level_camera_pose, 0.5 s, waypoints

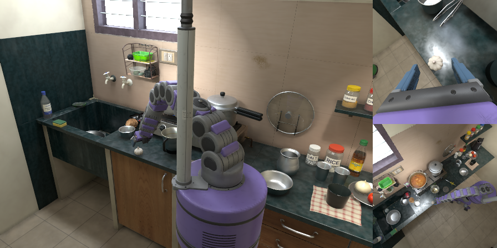R -266 838 1502, -32 79 53, 86 0 52, 80. Base. Camera 933, 1 43 90, 100 -2 0
R433709625468579553586500552080 B500500500

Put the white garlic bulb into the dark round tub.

R428728630468578553586499552070
